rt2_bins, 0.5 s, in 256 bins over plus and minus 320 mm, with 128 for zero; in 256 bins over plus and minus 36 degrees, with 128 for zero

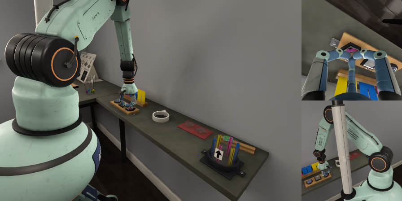R 248 396 30, 1 1 -100, -34 94 0, 7, tips 0 -12 133, 10 5 133, -9 5 133. Base. Camera 98 -463 410, 29 88 -36, 95 -31 1

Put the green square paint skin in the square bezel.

0 128 128 128 128 128 128 172 128 119 128 136 133 128 120 133 128 128 128 128
